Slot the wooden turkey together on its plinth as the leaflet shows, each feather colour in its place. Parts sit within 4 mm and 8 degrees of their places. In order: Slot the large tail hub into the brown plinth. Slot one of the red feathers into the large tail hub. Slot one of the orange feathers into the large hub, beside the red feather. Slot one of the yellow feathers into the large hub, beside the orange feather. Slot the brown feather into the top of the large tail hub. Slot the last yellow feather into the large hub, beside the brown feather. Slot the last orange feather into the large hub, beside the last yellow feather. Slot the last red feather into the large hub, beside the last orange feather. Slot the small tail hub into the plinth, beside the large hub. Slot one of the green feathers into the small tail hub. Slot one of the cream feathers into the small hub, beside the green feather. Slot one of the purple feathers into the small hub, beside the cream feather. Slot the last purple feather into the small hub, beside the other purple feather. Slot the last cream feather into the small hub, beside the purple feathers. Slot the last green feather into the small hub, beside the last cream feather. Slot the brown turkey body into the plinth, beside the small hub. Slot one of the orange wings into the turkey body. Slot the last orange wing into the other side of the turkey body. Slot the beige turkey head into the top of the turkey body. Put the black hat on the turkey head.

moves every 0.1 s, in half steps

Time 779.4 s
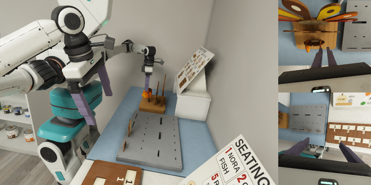C523 R479569366523595521479525406128e410543317 L525609511500600499501499400018e487546577

L482486429500466500500
L479490419498464501500
L476494410498464501500e560470444
L477496404500464500500e564466433
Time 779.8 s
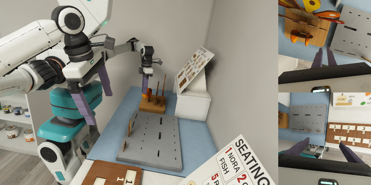C523 R479569366522595521479525405128e410543317 L520607492500600500528500404018e499541567

L476498403500462500500e563470423
L476500400498462501500e559476418
L476502400498464501500e554478412
L477502399498464501500e548478405
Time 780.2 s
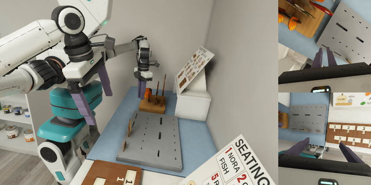C523 R479569366522595520479525405128e410543317 L515608471500600500553500415018e512535548

L476502397497464500500e540480401
L476502397497464500500e531482398
L475504398497464500500
L476502400499462498500
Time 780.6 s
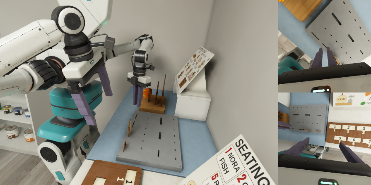C523 R479569366522595520479525405128e410543317 L509608448500600500574500433018e520530525

L477502402500462500500
L478504406497464500500
L479508416497464500500
L482510429497464500500e490492430
